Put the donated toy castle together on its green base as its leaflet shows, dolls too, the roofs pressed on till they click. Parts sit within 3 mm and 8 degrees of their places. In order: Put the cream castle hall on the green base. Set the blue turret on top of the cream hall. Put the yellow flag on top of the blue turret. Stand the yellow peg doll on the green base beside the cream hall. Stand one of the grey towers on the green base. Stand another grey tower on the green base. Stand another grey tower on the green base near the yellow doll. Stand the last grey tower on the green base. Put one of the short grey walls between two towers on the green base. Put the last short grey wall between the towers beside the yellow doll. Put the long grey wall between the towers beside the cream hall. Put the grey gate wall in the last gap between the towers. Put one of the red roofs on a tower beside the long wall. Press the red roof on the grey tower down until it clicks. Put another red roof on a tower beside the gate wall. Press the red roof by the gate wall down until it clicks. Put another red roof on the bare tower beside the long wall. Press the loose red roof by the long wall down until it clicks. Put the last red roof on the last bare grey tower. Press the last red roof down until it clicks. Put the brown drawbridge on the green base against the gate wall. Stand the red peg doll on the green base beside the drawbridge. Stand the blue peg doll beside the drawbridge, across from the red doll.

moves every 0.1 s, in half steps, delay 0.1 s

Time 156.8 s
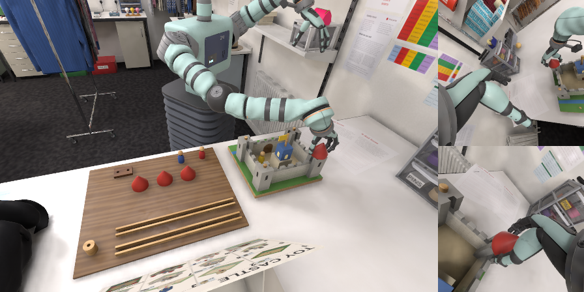C540 R592620390500600500595500533056t513504604i518572606m503572605e504583408 L580553451500600500418500557080t513510603i518411604m503410605e580513537

hold
Rt499501500
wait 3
R496496504
hold
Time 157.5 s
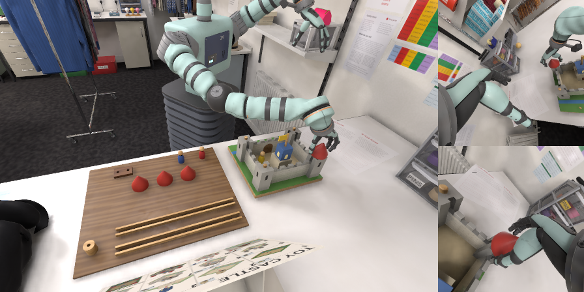C540 R592620390500600500595500533061t513503604i518576606m503576605e504583408 L580553451500600500418500557080t513510603i518411604m503410605e580513537

hold
Rt500501500i500501500m501499500
R498488502t500507500i500495500m501494500
R498478500t500512500i500490500m500488500
